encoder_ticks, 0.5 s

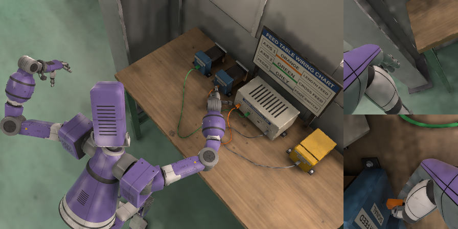R joints 115 35 -79 69 -101 41 3, 785 -127 50, 86 52 -4, -4 -1 -100, 3, tips 15 34 124, 16 58 125, 7 45 62, -10 43 56. L joints 117 127 -43 110 116 -89 -6, 247 497 222, 0 0 -100, -100 0 0, 96, tips 15 12 123, 21 -106 124, 4 -106 125, -13 -107 122. Torso joints 291. Base. Camera -192 -575 1565, 39 31 -86, 61 -79 -1
3358,2443,1151,2829,900,2520,2081,3,15,34,124,16,58,125,7,45,62,-10,43,56,3383,3495,1555,3303,3372,1039,1974,96,15,12,123,21,-106,124,4,-106,125,-13,-107,122,291,0,0,2048

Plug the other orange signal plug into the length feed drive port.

3359,2430,1157,2800,915,2522,2057,0,19,50,119,19,43,119,7,45,62,-10,43,56,3382,3494,1555,3303,3372,1039,1975,96,15,12,123,21,-106,124,4,-106,125,-13,-107,122,291,0,0,2048
